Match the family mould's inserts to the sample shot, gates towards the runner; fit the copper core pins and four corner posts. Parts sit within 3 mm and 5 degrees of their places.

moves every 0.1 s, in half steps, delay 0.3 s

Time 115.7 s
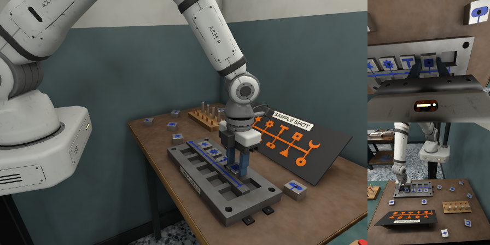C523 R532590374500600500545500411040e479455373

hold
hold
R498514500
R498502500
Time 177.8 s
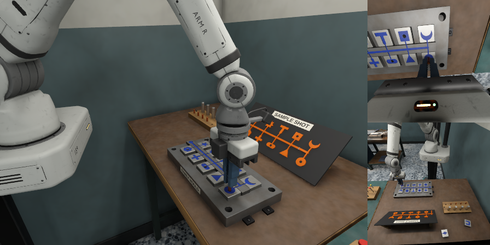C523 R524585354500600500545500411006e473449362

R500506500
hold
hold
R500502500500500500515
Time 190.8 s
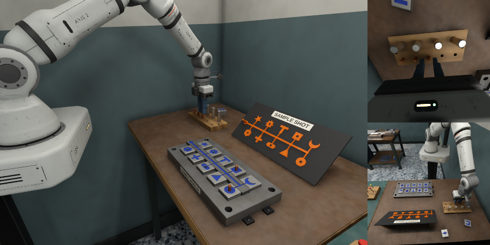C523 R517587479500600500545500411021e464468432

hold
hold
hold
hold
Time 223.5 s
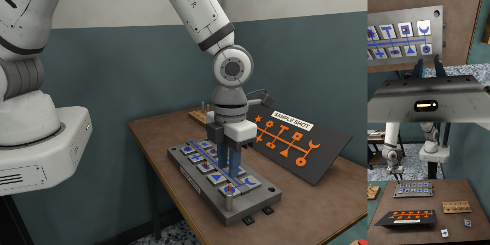C523 R522573357500600499545499411029e465440364

R508500620
R508500620
R506500622
R506498622
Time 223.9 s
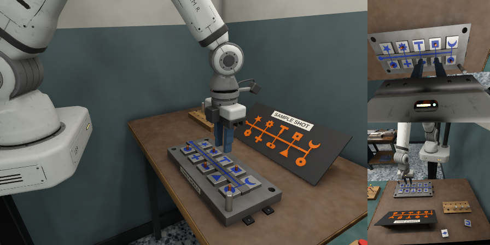C523 R523573382500600500545499411029e466441378

R508498622
R508500620
R508500620
R506498620
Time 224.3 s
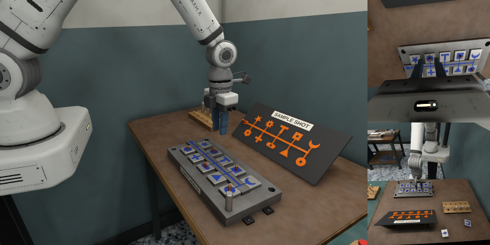C523 R525573408500600500545499410029e466443392

R506498620
R508500620
R508500620
R506500622
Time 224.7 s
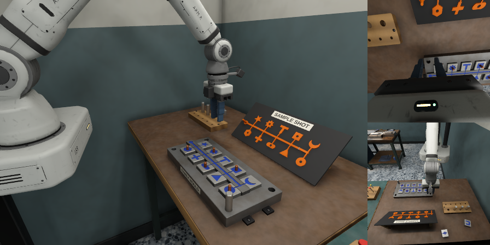C523 R526573433500600499545499410029e466448405

R506498620
R506498618
R508500610
R505506588
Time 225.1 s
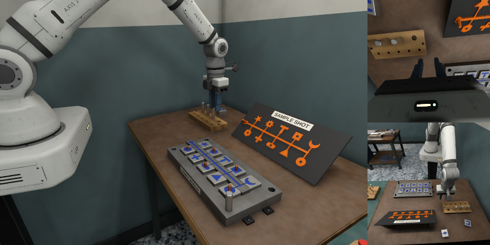C523 R528573456500600499545499410029e466454415

R503510560
R502516530
R503518510
R500512500
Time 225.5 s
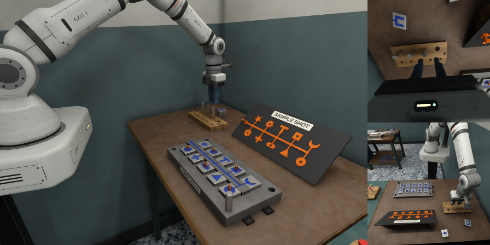C523 R529574478500600499545499411029e467466428

R500504500
hold
hold
R500510498
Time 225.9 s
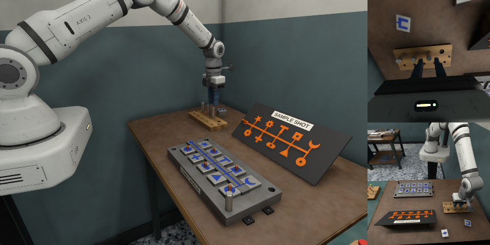C523 R529577479500600500545500411029e467468429

R500520498
R500530500
R502532500
R500528500
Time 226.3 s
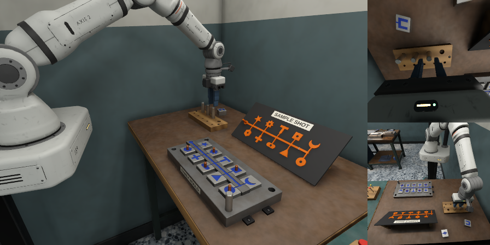C523 R529579479500600500545500411029e468470430

R500522500
R500512500
R500508500500500500471
hold
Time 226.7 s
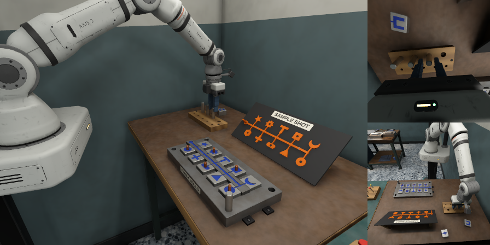C523 R529585479500600500545500411029e469473431

hold
hold
R500496500
R500482500
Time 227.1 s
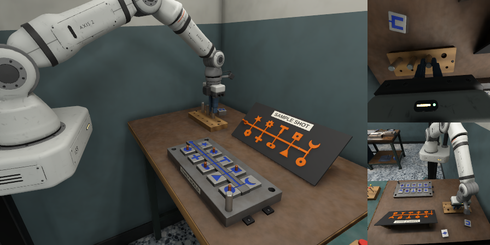C523 R529586479500600500545500411015e469474431

R500464500
R498446498
R500442496
R503460480
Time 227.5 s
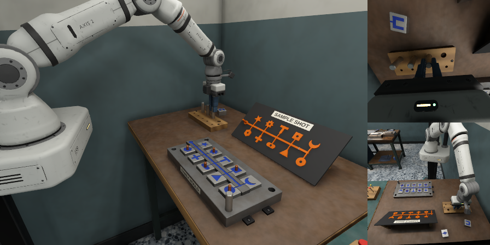C523 R529582479500600500545500411015e469472430

R506484456
R512498425
R517498401
R520498385
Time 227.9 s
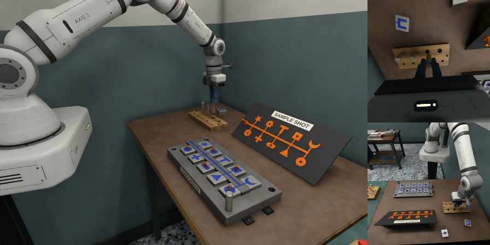C523 R530574475500600500545500411015e467465427

R520498381
R520498381
R518500381
R520500381
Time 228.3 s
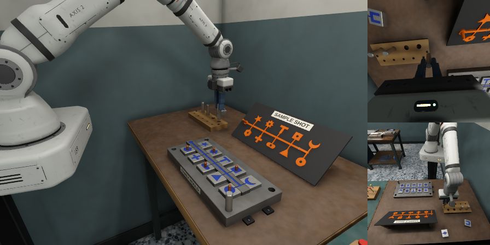C523 R533574455500600500545500411015e469460418

R520498381
R520498381
R520498381
R520498381
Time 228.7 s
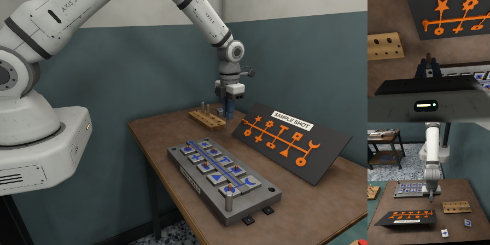C523 R538574430500600500545500411015e472455405

R520498381
R518500381
R520500381
R520500381
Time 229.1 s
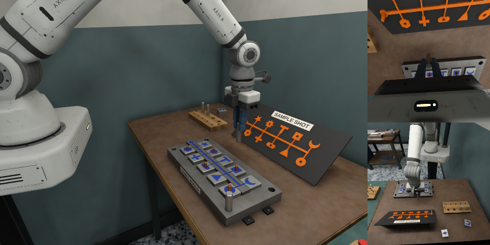C523 R542574402500600501545500411015e475452388

R520500381
R518498383
R518498389
R513504411
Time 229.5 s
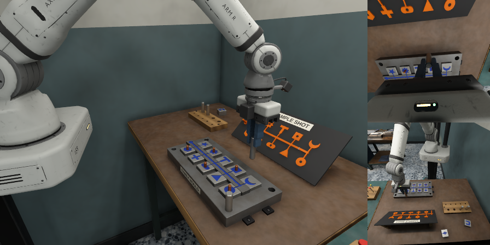C523 R547575377500600501545500411015e477453375

R511510437
R506514468
R501518488
hold
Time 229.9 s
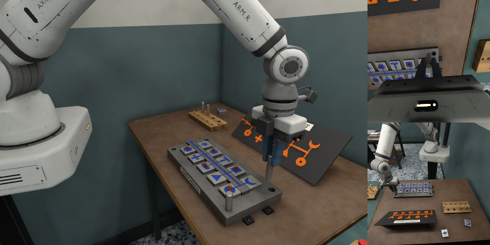C523 R550576357500600501545500411015e479456365

R500504502
R500498502
hold
hold
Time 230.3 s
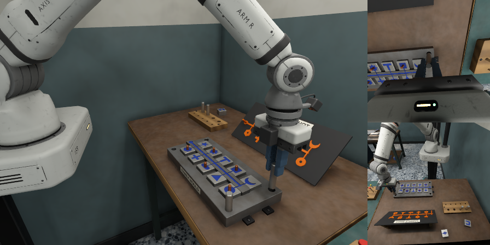C523 R550578356500600500545500411015e480458364

R500502500
R498506500
R498514500
R500518500
R500524500
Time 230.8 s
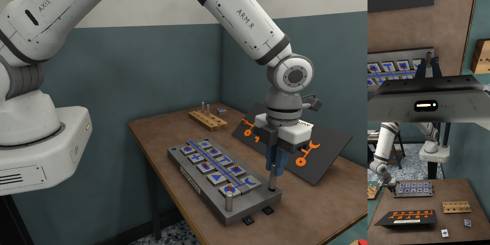C523 R550579356500600500545500411015e480458364

R500528502
R498522502
R498514502
R498508502
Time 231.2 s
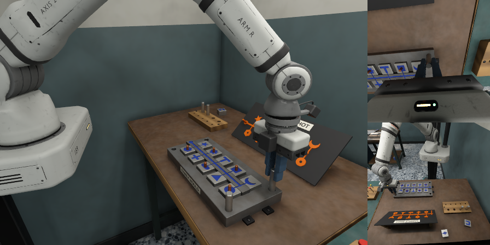C523 R550584356501600500545500411015e482461364

hold
hold
R500502502500500502514
hold
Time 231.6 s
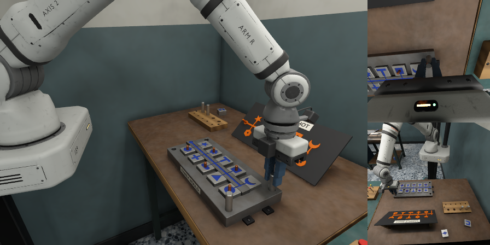C523 R550586356501600500545499411015e483462364

hold
R498502500502498500500
hold
hold
R500488500
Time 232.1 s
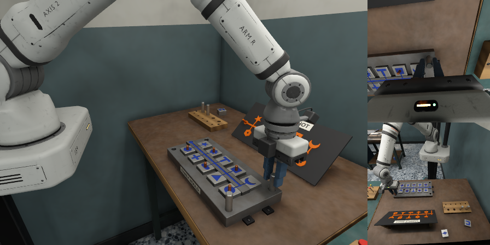C523 R550586356500600500545500411029e483463364

R500470500
R500450500
R498436502
R497444516
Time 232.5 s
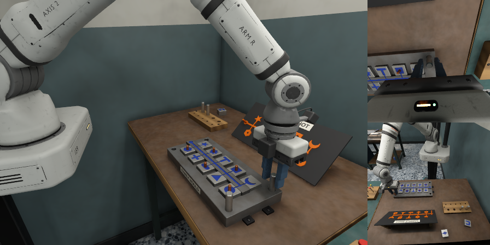C523 R550585356500600500545500411029e482461364

R492470540
R486492573
R481498603
R476498619
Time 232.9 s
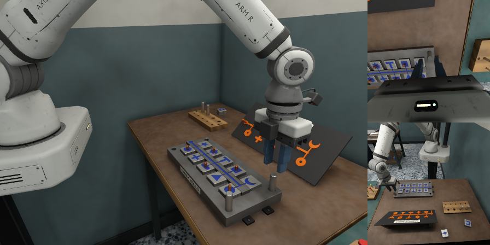C523 R550573358500600500545500411029e478455366

R474498625
R474500625
R476500625
R477500627
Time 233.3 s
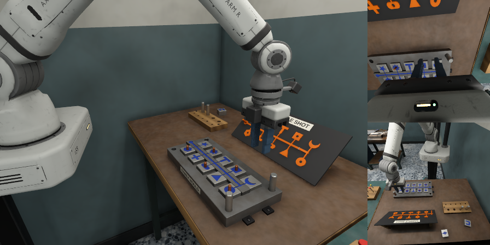C523 R545573380500600500545500411029e476451379

R477500627
R474500625
R474500625
R474498625
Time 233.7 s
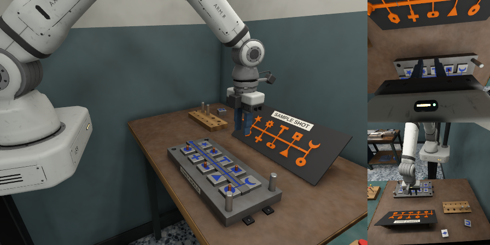C523 R540573407500600500545500411029e473451393

R476500625
R476500625
R476500625
R474498625
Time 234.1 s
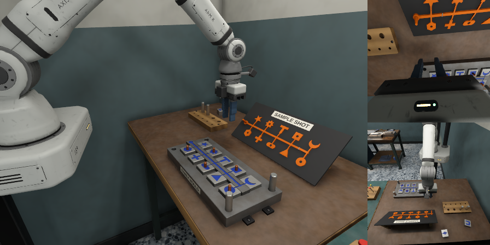C523 R535573433500600499545500411029e470454407

R474498625
R474500625
R476500623
R478502609
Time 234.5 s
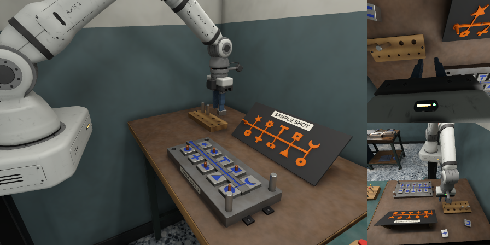C523 R531573457500600499545499411029e468457417

R482504587
R489512555
R495520524
R500518506
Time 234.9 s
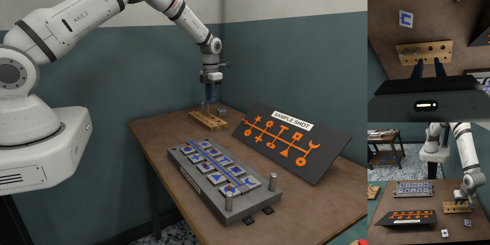C523 R525573484500600499545499411029e464468432

hold
hold
hold
hold
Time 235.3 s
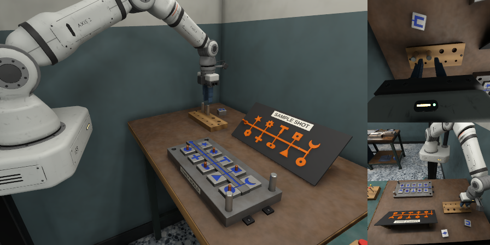C523 R524577489500600500545500411029e465471435

hold
R500500498
hold
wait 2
R500510500
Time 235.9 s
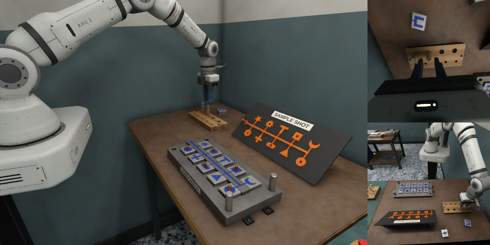C523 R524577489500600500545500411029e465471435

R500520500
R500528500
R500530500
R498528500
R500524500
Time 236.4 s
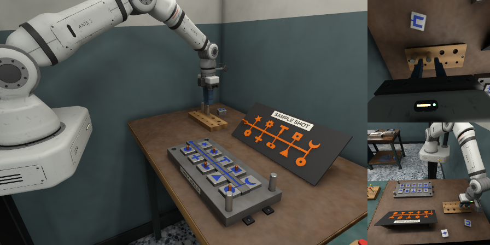C523 R524580489500600500545500411029e465473435

R500514500
R500506500500500500471
R500502500
hold
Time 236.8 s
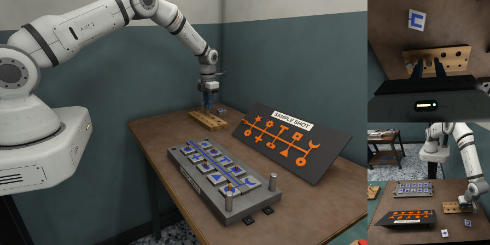C523 R524585489500600500545500411029e466476436

hold
hold
hold
R498496500
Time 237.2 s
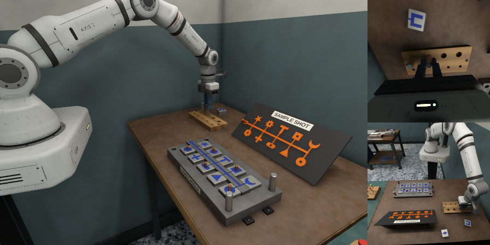C523 R524586489500600500545500411015e466477436

R498482500
R500462500
R500446498
R498440494
R489460479
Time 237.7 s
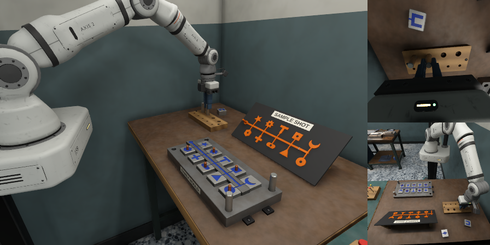C523 R524583489500600500545500411015e466476436

R480482457
R466496430
R457498406
R448498393
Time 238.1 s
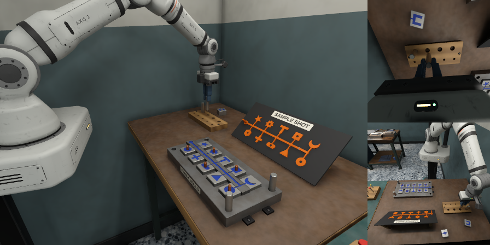C523 R523574486500600500545500411015e464468433

R448500389
R448500389
R448500389
R446498389
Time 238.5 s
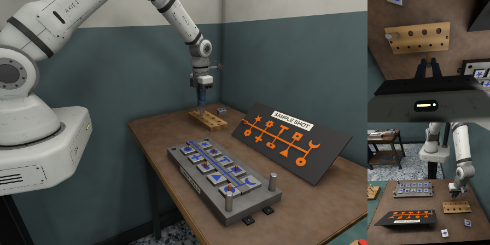C523 R512574464500600500545500411015e459451421

R446498389
R448500389
R448500389
R448500391
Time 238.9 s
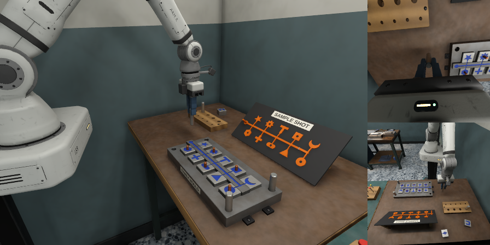C523 R501574440500600500545500411015e454440410

R451500396
R462504416
R473508439
R486516469
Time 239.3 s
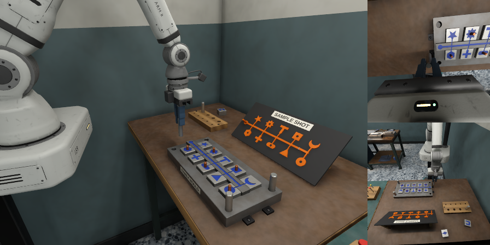C523 R490574417500600500545500411015e451433398

R495520488
hold
R500504500
hold
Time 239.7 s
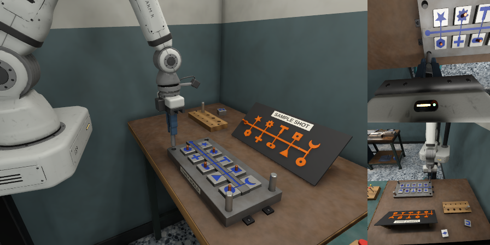C523 R487577409500600500545500411015e452433395

hold
R500502502
R500508502
R500514502
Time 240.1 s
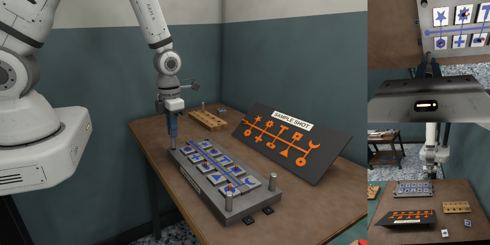C523 R487578409500600500545500411015e452433395

R500518500
R500524500
R500526500
R500522500
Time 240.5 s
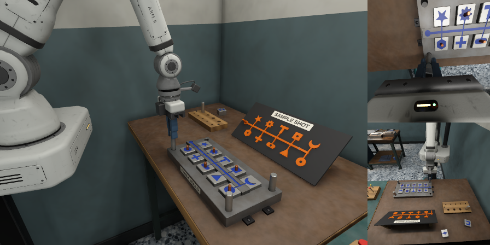C523 R487580409500600500545500411015e455435396

R500514500
R500506500
R500502500
hold
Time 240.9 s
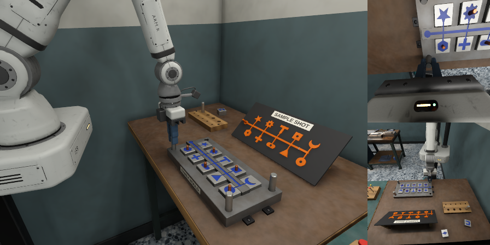C523 R487585409500600500545500411015e458438397

hold
R500500500
hold
hold
hold
R500500500500500500514
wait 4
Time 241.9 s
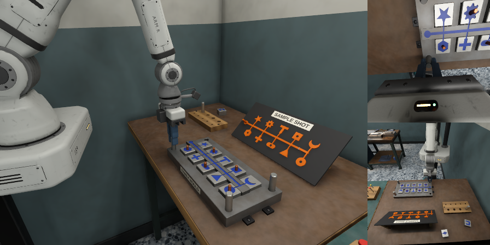C523 R487585409500600500545500411022e458438397

hold
R500492500
R500476500
R498456500
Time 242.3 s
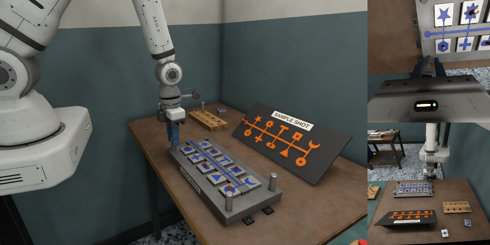C523 R487585409500600500545500411029e458438397

R498440500
R503444512
R512466535
R523488565
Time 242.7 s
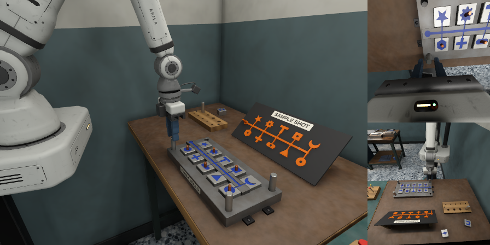C523 R487577409500600500545500411029e452433395

R535500594
R542500612
R542500620
R542500622
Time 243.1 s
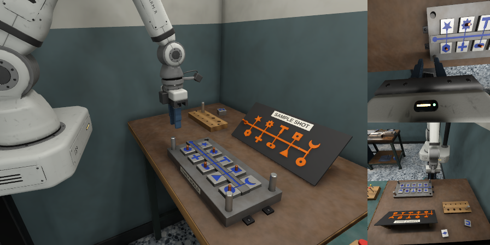C523 R491573421500600500545500411029e450433400

R542500622
R544498622
R544498622
R544500622
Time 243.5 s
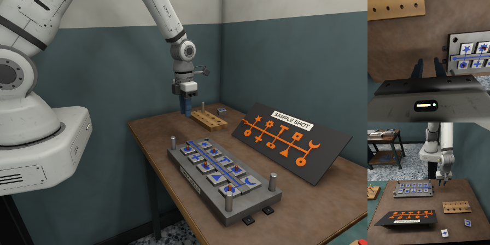C523 R500573447500600499545499411029e453441413

R542500620
R542500620
R542498620
R540500610
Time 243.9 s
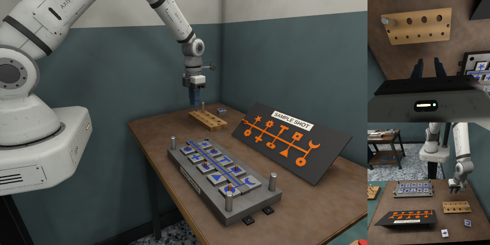C523 R509573473500600499545499411029e457453426

R533504588
R523510561
R512518529
R505520510
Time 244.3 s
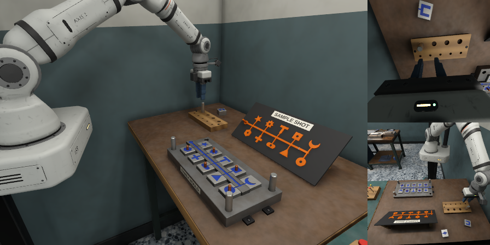C523 R517573493500600499545499411029e460465435

hold
R500502500
hold
hold
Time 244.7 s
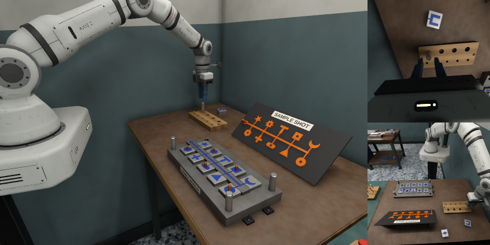C523 R519577500500600500545500411029e462475440

R500510500
R500520500
R500530500
R500532500
R500528498
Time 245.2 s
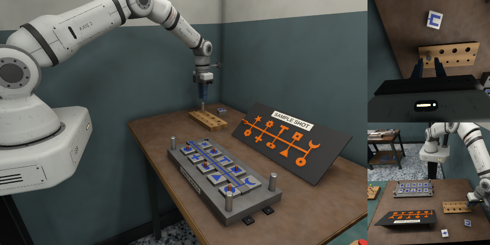C523 R519578499500600500545500411029e462476440

R500522500
R500514500
R500508500502500500471
hold
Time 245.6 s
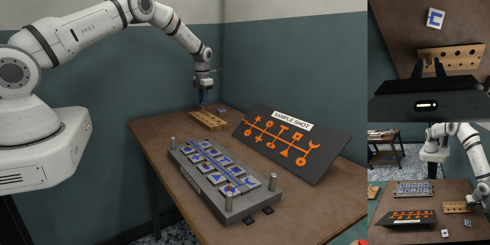C523 R519584499500600500545500411029e463479441

hold
hold
hold
hold
